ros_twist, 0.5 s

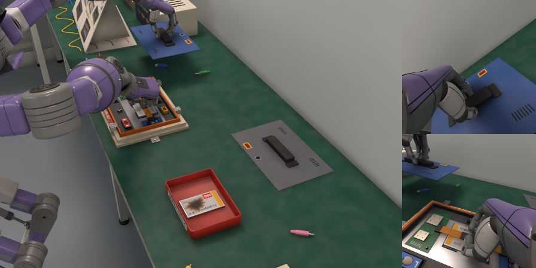R 516 116 32, -15 40 -91, 94 35 0, 3, tips 18 33 106, 18 60 108, 6 43 74, -10 40 66. L 580 394 118, 0 0 -100, -94 -34 0, 21, tips 15 -27 124, 21 -63 126, 4 -63 125, -12 -63 121. Base. Camera 647 -1016 768, 3 80 -61, 100 -5 -2

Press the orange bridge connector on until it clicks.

right_twist: {linear: {x: 0.000, y: 0.000, z: -0.018}, angular: {x: 0.00, y: 0.00, z: 0.00}}
right_gripper: {position: 0.000}
right_thumb: {thumb_x: -0.001, thumb_y: 0.008, thumb_z: 0.001}
right_index: {index_x: 0.004, index_y: -0.014, index_z: 0.000}
right_middle: {middle_x: 0.000, middle_y: 0.000, middle_z: 0.000}
right_ring: {ring_x: 0.000, ring_y: 0.000, ring_z: 0.000}
left_twist: {linear: {x: 0.000, y: 0.000, z: 0.000}, angular: {x: 0.00, y: 0.00, z: 0.00}}
left_gripper: {position: 0.006}
left_thumb: {thumb_x: 0.000, thumb_y: 0.000, thumb_z: 0.000}
left_index: {index_x: 0.000, index_y: 0.000, index_z: 0.000}
left_middle: {middle_x: 0.000, middle_y: 0.000, middle_z: 0.000}
left_ring: {ring_x: 0.000, ring_y: 0.000, ring_z: 0.000}
cmd_vel: {linear: {x: 0.000, y: 0.000}, angular: {z: 0.000}}
